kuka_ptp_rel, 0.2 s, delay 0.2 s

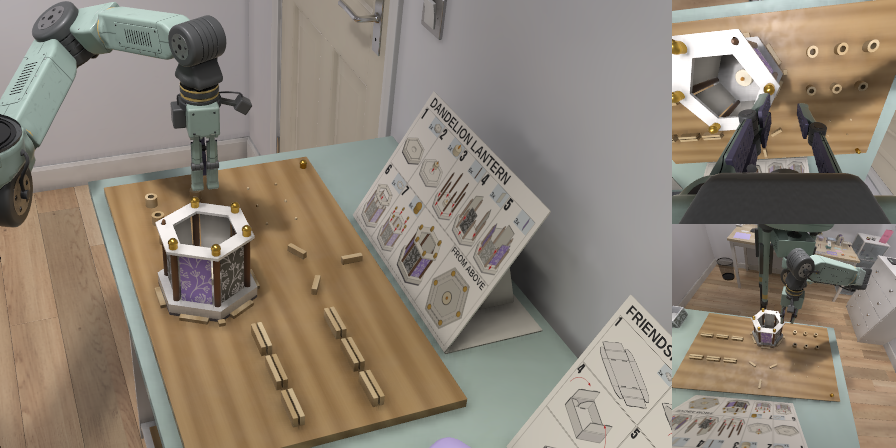R joints -47 107 62 121 60 103 -60, 555 -114 205, 0 0 -100, 38 92 0, 34. Torso joints 608. Base. Camera -122 -1272 1054, 53 62 -58, 78 -62 5

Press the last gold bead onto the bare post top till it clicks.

PTP_REL {A1 0.03, A2 -0.31, A3 3.43, A4 -6.10, A5 3.34, A6 0.07, A7 15.01}
